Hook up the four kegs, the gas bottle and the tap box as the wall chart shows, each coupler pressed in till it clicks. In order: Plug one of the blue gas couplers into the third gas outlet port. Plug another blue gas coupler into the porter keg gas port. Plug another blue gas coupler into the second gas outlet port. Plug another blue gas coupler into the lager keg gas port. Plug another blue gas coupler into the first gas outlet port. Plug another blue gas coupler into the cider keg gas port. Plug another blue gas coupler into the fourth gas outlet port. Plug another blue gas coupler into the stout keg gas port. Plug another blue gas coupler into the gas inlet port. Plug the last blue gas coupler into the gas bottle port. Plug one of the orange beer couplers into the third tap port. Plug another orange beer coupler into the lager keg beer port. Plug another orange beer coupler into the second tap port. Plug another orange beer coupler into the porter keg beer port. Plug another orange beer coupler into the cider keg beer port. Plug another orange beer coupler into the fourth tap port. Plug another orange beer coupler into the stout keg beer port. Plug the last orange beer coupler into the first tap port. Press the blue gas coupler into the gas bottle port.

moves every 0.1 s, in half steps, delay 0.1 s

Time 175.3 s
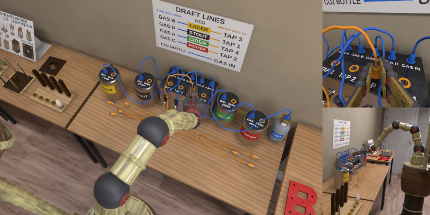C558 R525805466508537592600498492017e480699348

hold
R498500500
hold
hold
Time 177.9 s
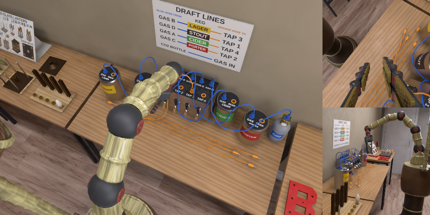C558 R466783426466593487464500593032e454673346

R394510517517416479500
R394514519520416482500
R394518521521416486500
R394522521522416490500
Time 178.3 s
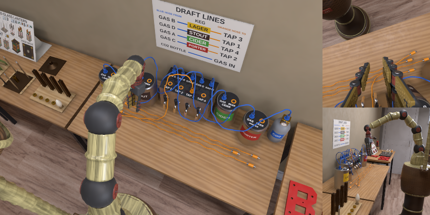C558 R443786430491599486416500554032e439671345

R396528522524416493500
R399534524523416497500
R401540525522416500500
R403548525521416506500
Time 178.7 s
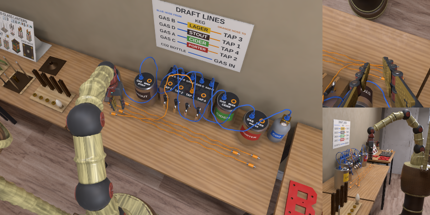C558 R424792435501600498400501503032e430672345

R408556522519414508500
R416570520516414509500
R424582521512414511500
R434598523507414507500
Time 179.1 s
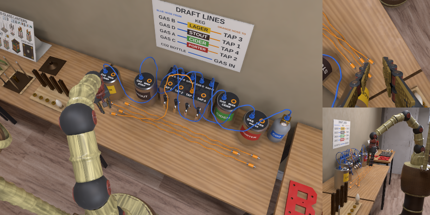C558 R404805440495599509418501443032e423676349

R445610528505416505500
R463622533501428504500
R485620544501444504500
R510604561502468502500
